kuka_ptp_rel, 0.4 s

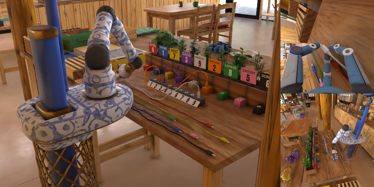R joints -55 60 -26 109 123 67 28, 418 435 854, 3 84 -55, -3 -55 -84, 23, tips 0 -31 146, 12 6 147, -13 7 146. Torso joints 576. Base. Camera -537 -1203 1505, 52 77 -38, 82 -57 -4

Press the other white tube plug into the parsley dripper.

GRIP(16.0)
SET_thumb({thumb_x 0.0, thumb_y 4.8, thumb_z -0.1})
SET_index({index_x -4.9, index_y -1.9, index_z -0.1})
SET_middle({middle_x 3.6, middle_y -1.6, middle_z 0.1})
